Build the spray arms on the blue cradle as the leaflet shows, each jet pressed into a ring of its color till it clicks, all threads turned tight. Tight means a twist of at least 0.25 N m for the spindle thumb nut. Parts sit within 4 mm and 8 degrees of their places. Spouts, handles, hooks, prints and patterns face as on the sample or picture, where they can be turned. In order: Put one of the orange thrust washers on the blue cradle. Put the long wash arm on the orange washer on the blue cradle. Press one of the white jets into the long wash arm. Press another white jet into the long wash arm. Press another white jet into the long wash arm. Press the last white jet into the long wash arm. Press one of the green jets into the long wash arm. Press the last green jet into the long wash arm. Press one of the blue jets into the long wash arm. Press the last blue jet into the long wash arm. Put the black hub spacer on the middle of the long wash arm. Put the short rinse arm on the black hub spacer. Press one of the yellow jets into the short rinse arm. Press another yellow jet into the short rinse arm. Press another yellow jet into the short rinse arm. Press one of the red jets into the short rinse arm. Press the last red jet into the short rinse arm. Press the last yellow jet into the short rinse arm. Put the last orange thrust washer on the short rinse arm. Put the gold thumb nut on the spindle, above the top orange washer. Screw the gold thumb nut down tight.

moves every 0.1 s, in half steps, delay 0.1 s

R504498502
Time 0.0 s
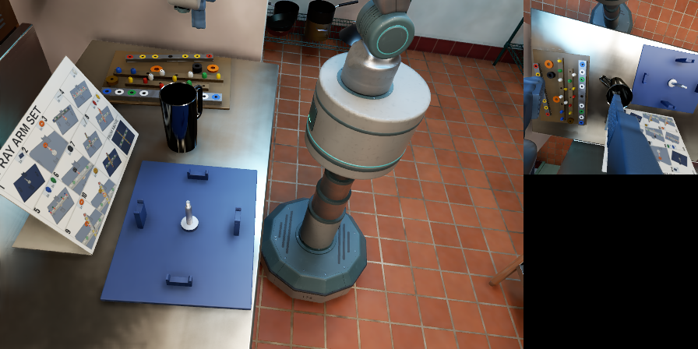C550 R473628475500600500485500401090e562532488

R504488504500498500500
R504472511500494500500
R504476527498486499500
R507500548496476498500
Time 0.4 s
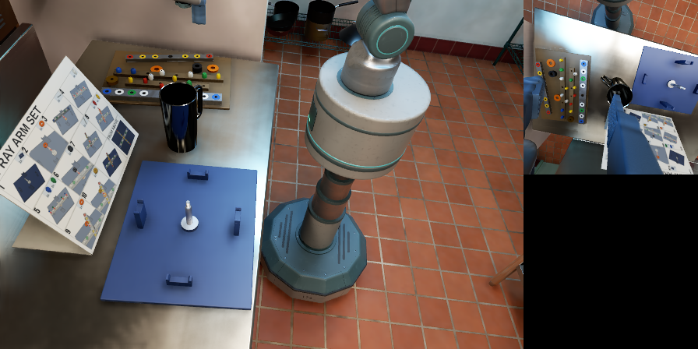C550 R473625477500600500488500401090e563532488

R508530564496468498500
R509552576498466499500
R511566580498466499500
R511570580498468499500
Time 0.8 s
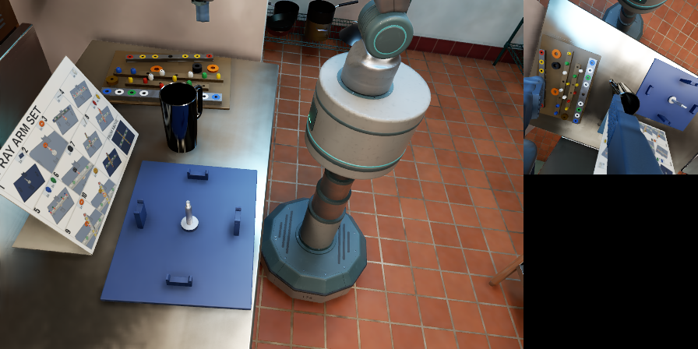C550 R474633490501600498511497401090e562532492

R510570579498468499500
R510570579498468499500
R510572579499468497500
R510572579499468497500
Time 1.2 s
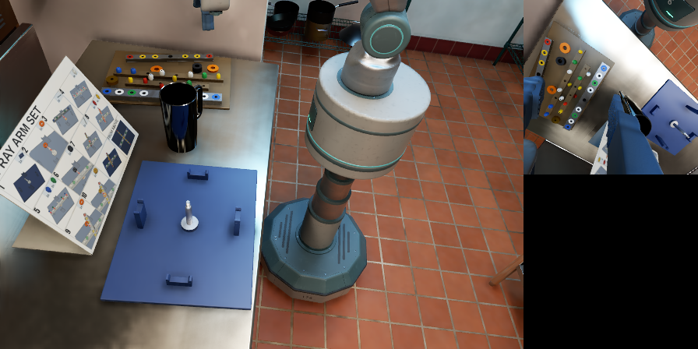C550 R475648507503600496534495406090e555534497

R511572577501468498500
R512570578501468498500
R512570578499468497500
R510570579499470497460
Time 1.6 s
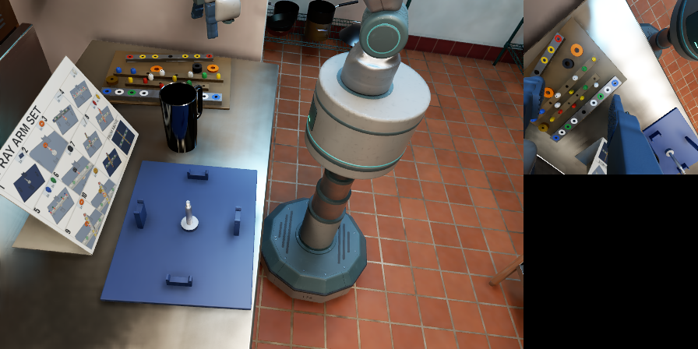C550 R477662522506600496552493415090e546540505

R508572578501470498500
R509572576501468498500
R511572577501468498500
R509572576501468498500
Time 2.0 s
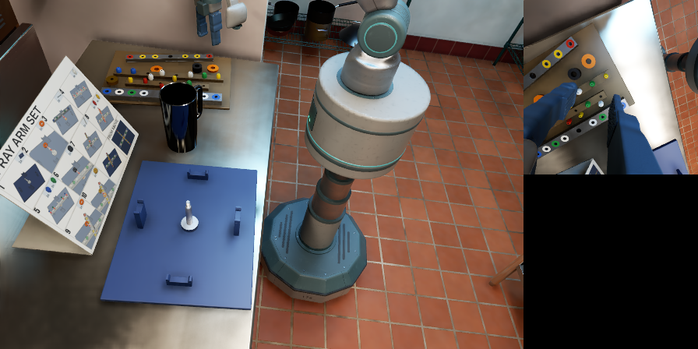C550 R478678539509600496570491430053e537548515

R510574570501470498500
R507574562501470498500
R507570544501478498500
R504562527503486499500
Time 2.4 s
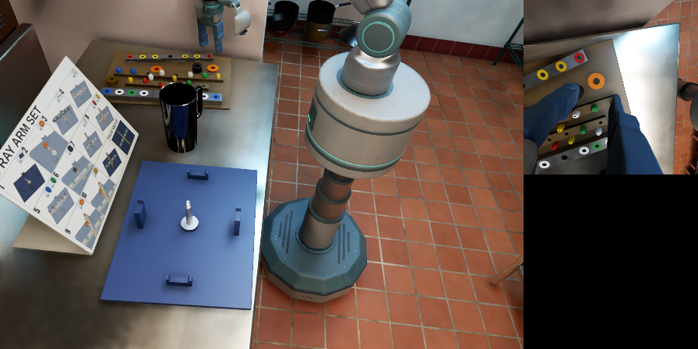C550 R480696555512599498586489449050e529559526

R504546511
R501532503
R501518498
hold
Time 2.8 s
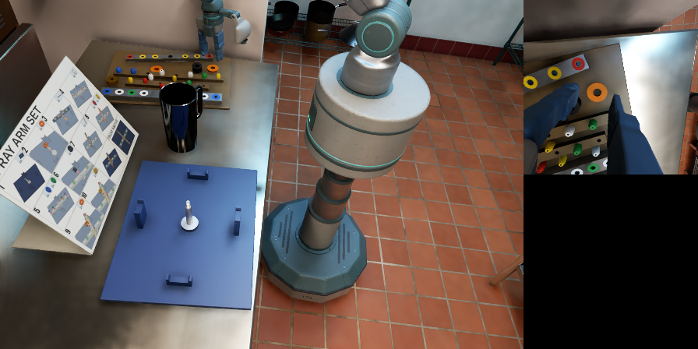C550 R480706558512599499587489453050e524566530

hold
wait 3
R504494496
hold
hold
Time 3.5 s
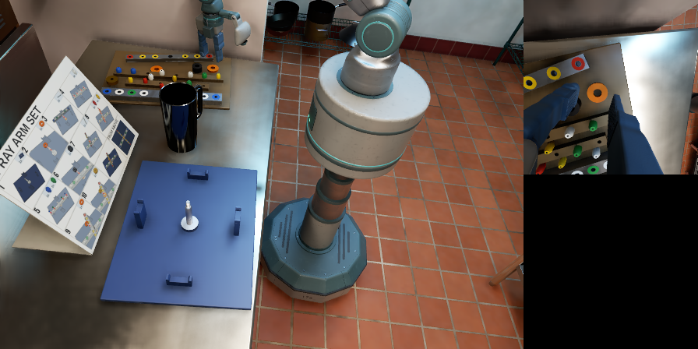C550 R480706558512599500587489453050e524566530

hold
hold
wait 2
R501516498
R502538496499500502500
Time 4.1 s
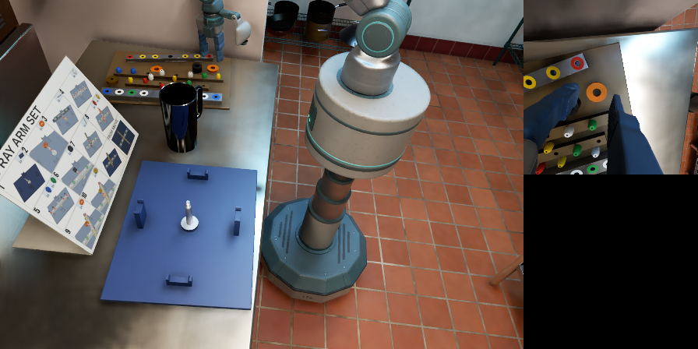C550 R480706558512599500587489452050e524566530

R502548496
R501544498
R500534500
R498524499
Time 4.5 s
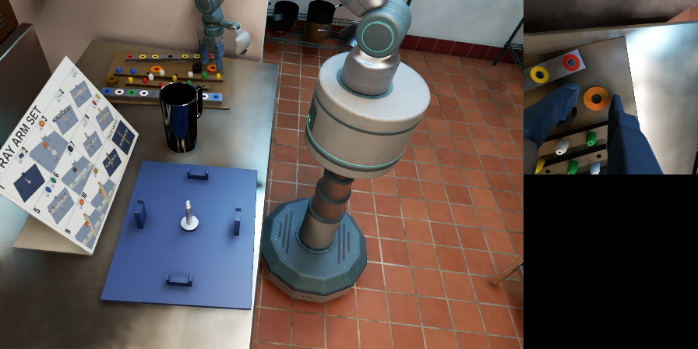C550 R480716558512599499587489453050e520572532

R498510499
R501502498
R501502498500500500486
hold
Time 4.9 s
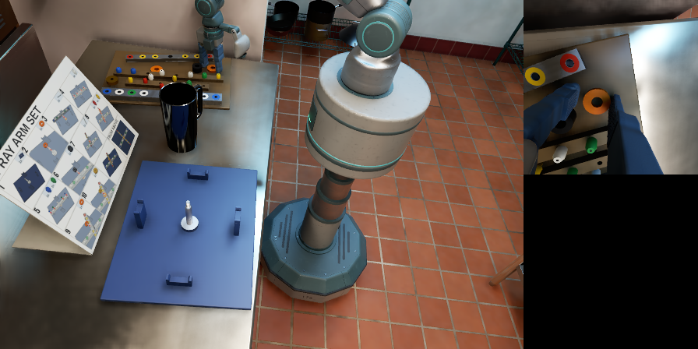C550 R480718558511599499587490452049e519574533

hold
hold
hold
R504500496499498497492
hold
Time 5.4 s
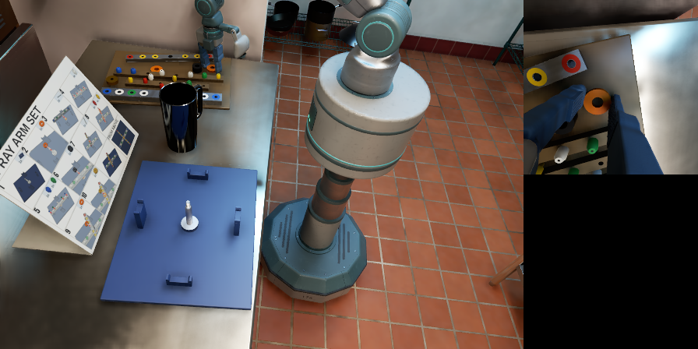C550 R479718558511599499587490452040e519575533

hold
R504482496
R504460496
R502428496
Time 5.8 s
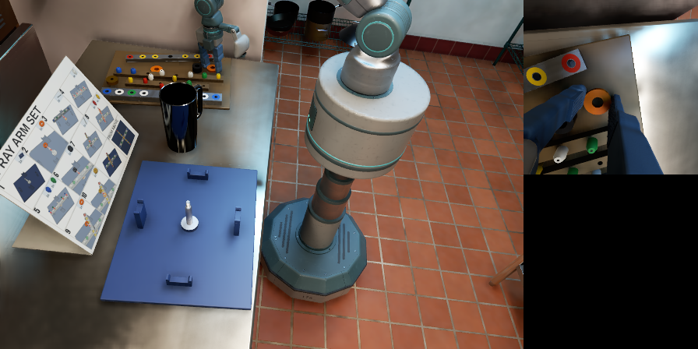C550 R480718558512599499588489453040e519574533

R501408494
R502394487500498500500
R502392479
R499394466500496500500
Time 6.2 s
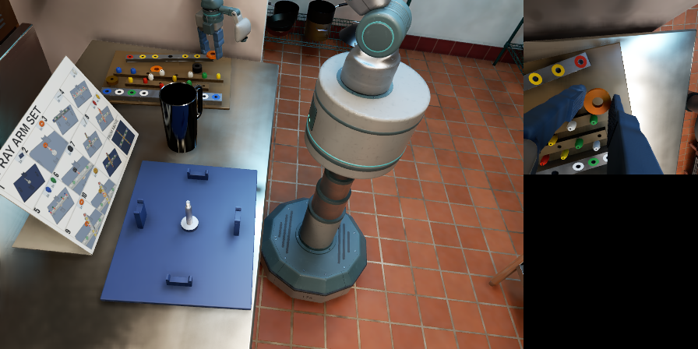C550 R480700557511599499588490454040e526562529

R496400455
R496408442500496500500
R496418428
R495434412498496499500
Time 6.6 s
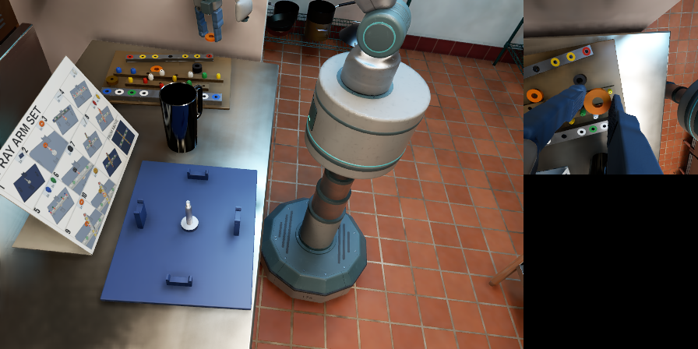C550 R479681550511599500589490455040e536550519

R493450402
R491468397500498500500
R493480394500498500500
R492484391498496499500
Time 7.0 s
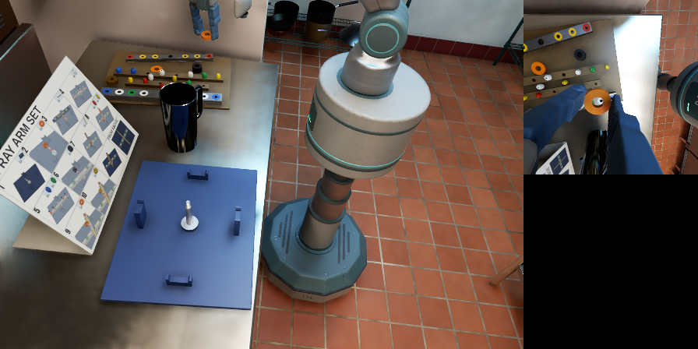C550 R477669532511599500590490458040e541543508

R494486392
R494488392
R494488392499498502500
R496488393
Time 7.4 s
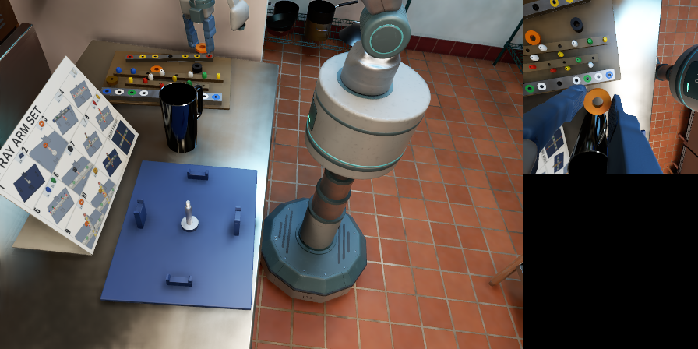C550 R475666506512599501591490459040e542542498

R497488391
R499488392498498499500
R500488393
R500488393497498501500
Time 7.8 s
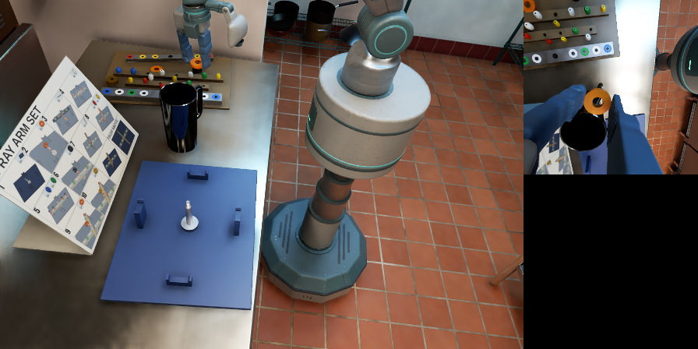C550 R475663483511599501591490461040e543541488

R500486393497498501500
R502486394
R501488395
R501488395
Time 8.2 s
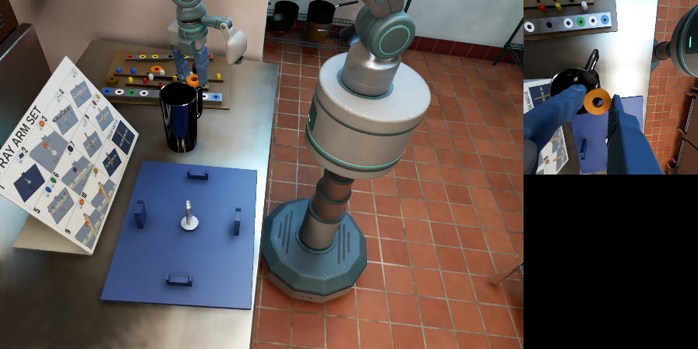C550 R474661460511599501592490462040e543542478

R502486394497498501500
R502486394
R502486394
R499488394
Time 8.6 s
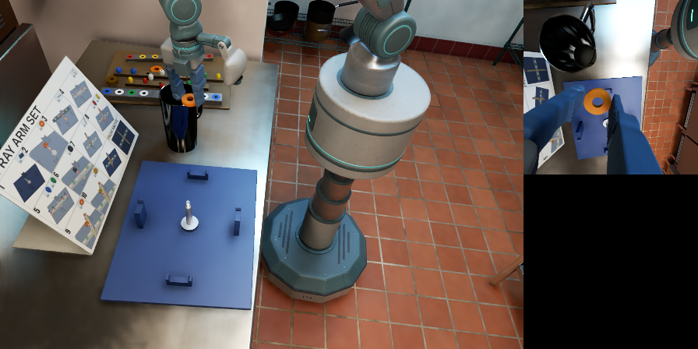C550 R474659437511599501592490463040e542545469

R499488394
R501488395
R501492395
R501502395
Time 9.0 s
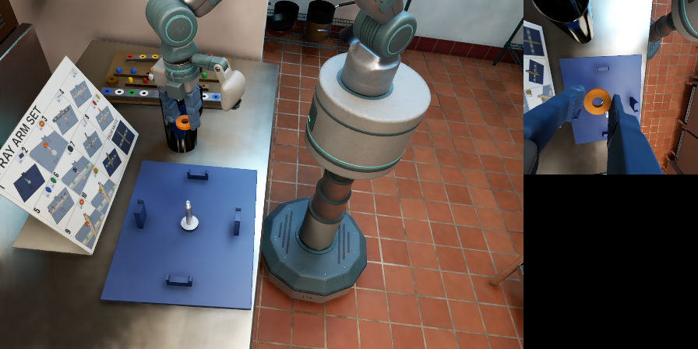C550 R474657414511599501592490463040e540550458

R500516397500500500500
R500538406
R501558418
R501574440
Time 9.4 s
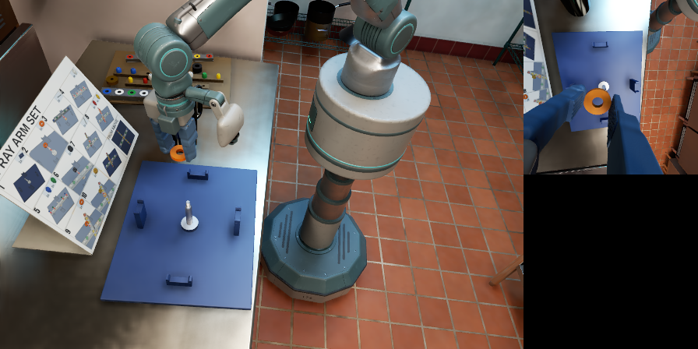C550 R474661392512599502592490463040e536560445

R503582463
R502576483
R503562495
R502544501
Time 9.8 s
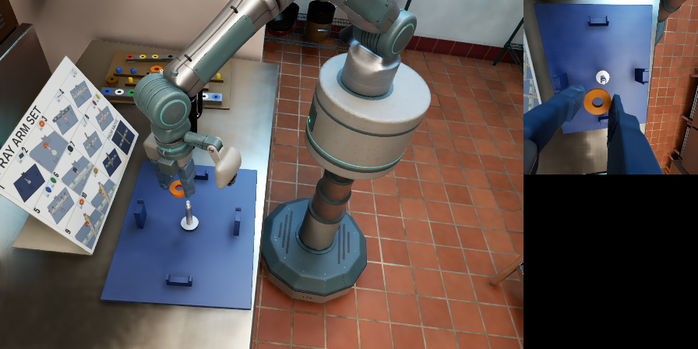C550 R474677382512599501592490463040e532571437

R504528502499498502500
R503512504
hold
hold
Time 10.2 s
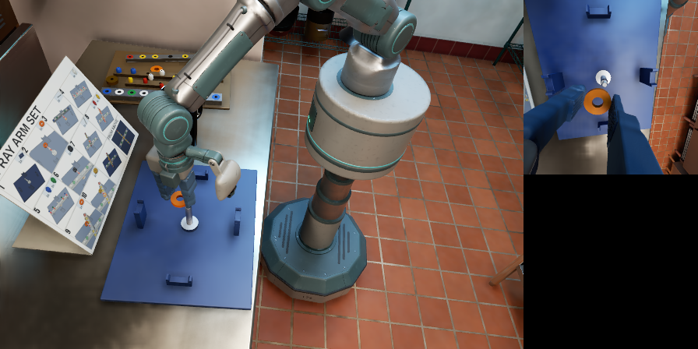C550 R474684382511599501593490463040e530574436

R502496501
hold
hold
hold
hold
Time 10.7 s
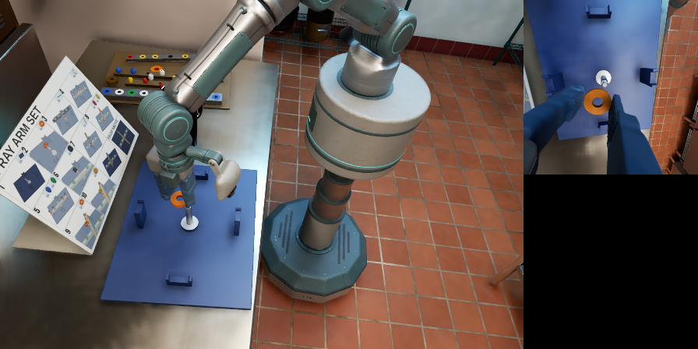C550 R474685382511599501593490463040e530574436

hold
hold
R504496506
hold
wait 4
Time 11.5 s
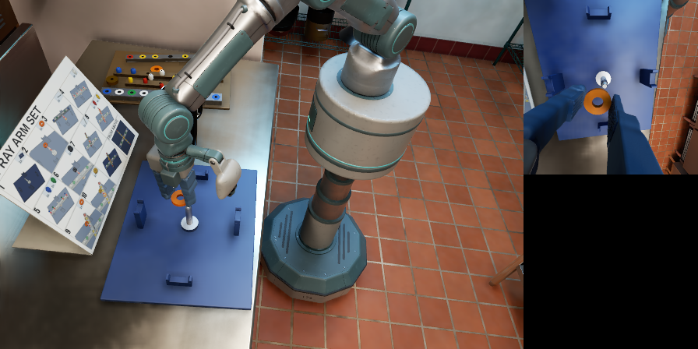C550 R474685382511599501593490463040e530574436

hold
R512508513
R521522522
R522536522498500499500
R515542514
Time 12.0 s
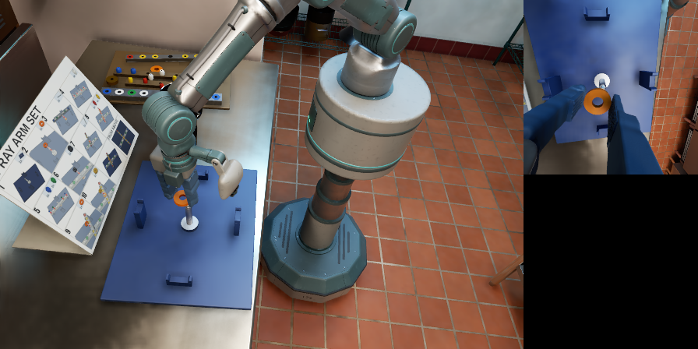C550 R476687384511599501593490463040e531573437

R507542508
R503538504
R503538504
R504544502
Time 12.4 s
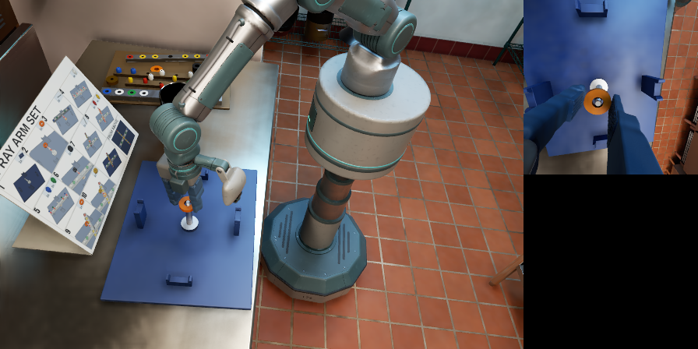C550 R477696386512599500593489464040e529576436

R504552502
R504556502
R502548501
R502536501
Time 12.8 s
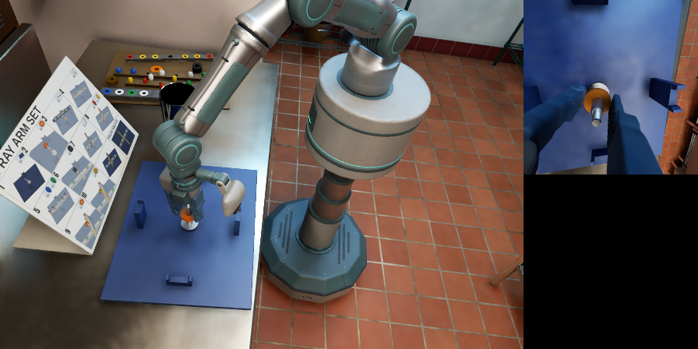C550 R477707386512599501593489464040e526582433

R503526504
R503518504
R504510502
hold
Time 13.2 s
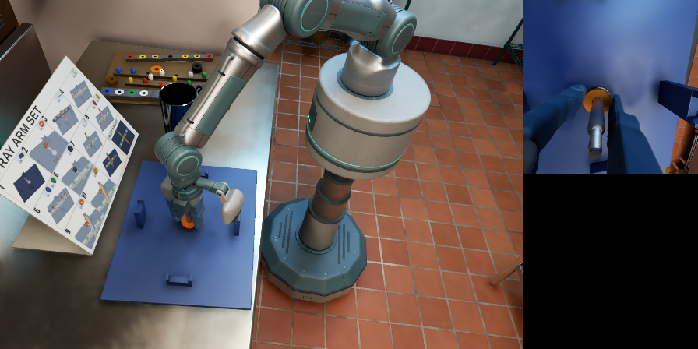C550 R477714386511599500593489464040e525586432

hold
hold
R502498501500500500510
hold
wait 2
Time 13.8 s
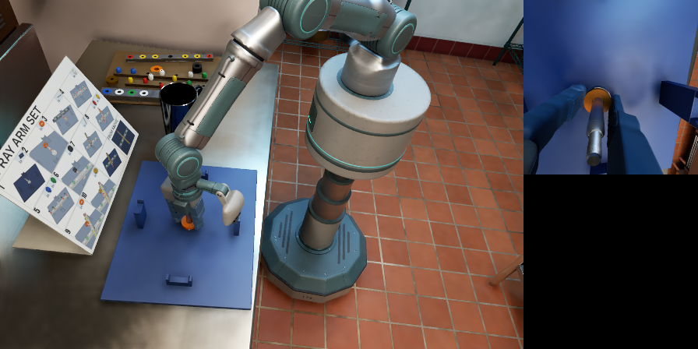C550 R477715386511599500593490464041e525587432

hold
hold
R503486504
R503468504
R502448501
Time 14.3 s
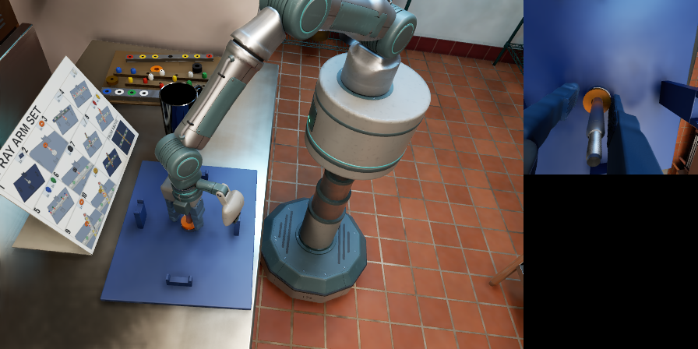C550 R477714386511599500593489464050e525587432

R504436502
R504430502
R502428501
R501426503500502500500
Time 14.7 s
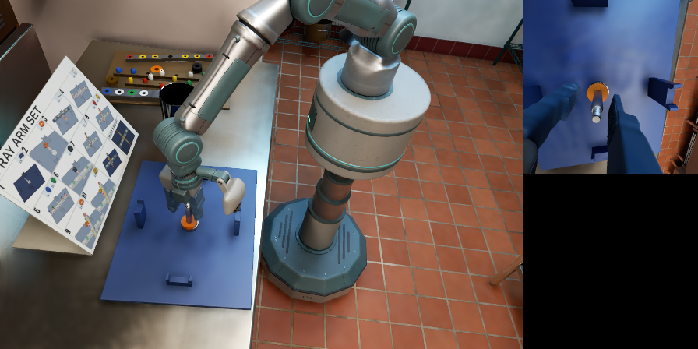C550 R477702386511599500593490464050e528579434

R499426506
R486430524500510500500
R467442553501520503500
R451460576501526503500
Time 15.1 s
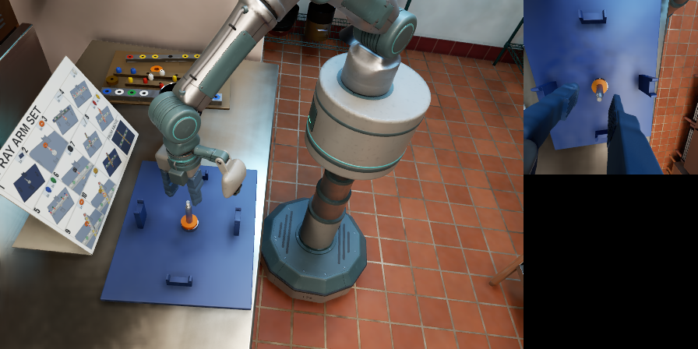C550 R476688388511599500591490461050e531571439

R443478587499526502500
R439492590499524502500
R439500590500522504500
R441504591502522505500
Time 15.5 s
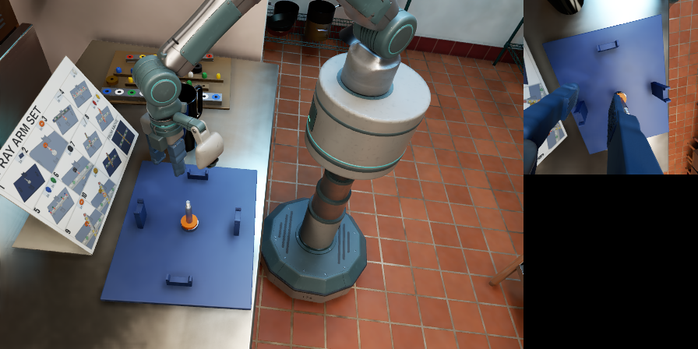C550 R464682405509600497583491444050e527567449

R441504591503522504500
R441506591501522503500
R441506591501522503500
R442506594501524503500
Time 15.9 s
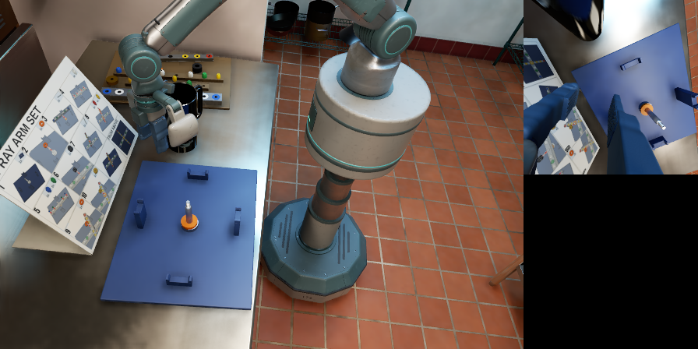C550 R451684424507600497573493432050e520568459

R443506595503528504500
R447506596503532504500
R453506597502534505500
R460506601503530504500
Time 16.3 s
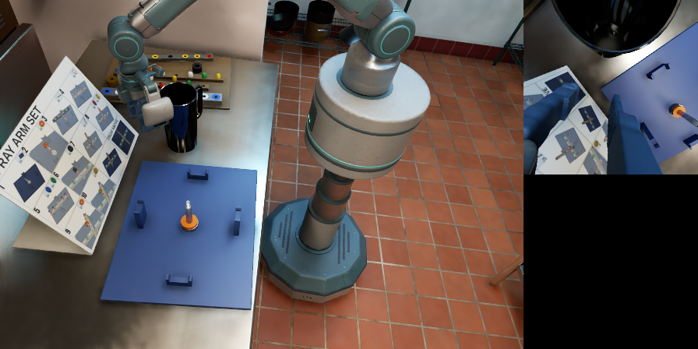C550 R438686443505600496557494418050e514572468

R467506605503524504500
R475506608503520504497
R483506610501520503500
R489506611502522501500
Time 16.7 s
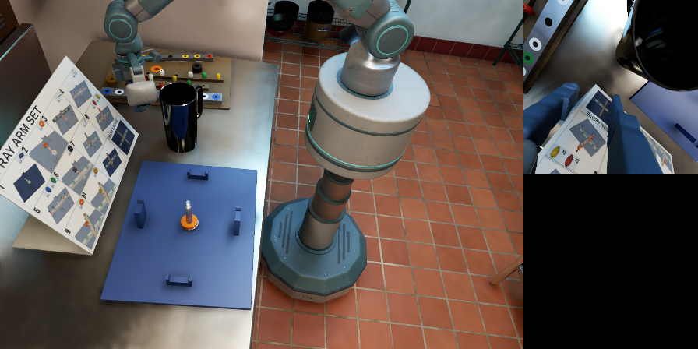C550 R430688465502600497541496409050e510574479

R493508611504522502500
R497512608504522502500
R498520606504524502500
R497534599502526501500
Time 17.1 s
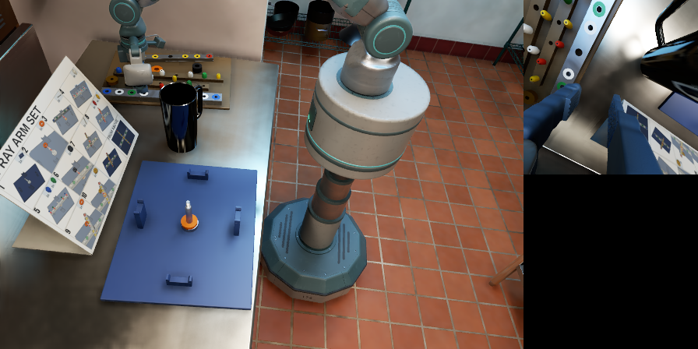C550 R428690488501600498526498403047e508575491

R500550585502526501500
R501560561504522502500
R501560534504514500500
R502550514502508501500
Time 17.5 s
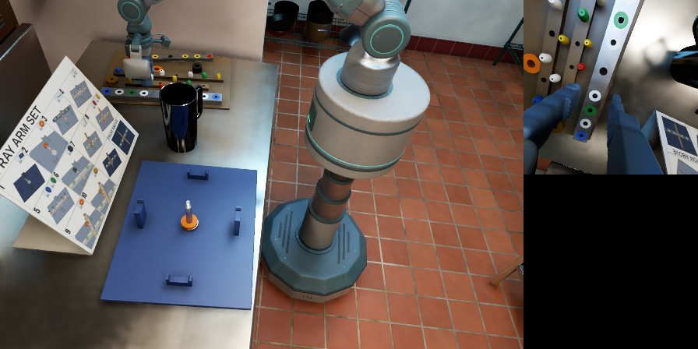C550 R427700506500600499508499400047e505581500

R503536504
R504520500
R503506499502500501500
hold
